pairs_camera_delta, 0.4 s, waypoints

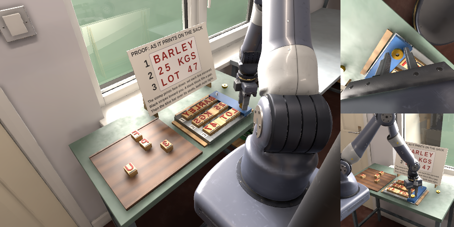R 301 -39 915, 8 77 63, 6 63 -77, 35. Base. Camera 621, -8 -78 -63

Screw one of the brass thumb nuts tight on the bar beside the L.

position x=+0 y=+0 z=+0 rotation rx=-4.2 ry=-40.2 rz=-32.5 | base forward=+0 left=+0 turn_left=+0.0
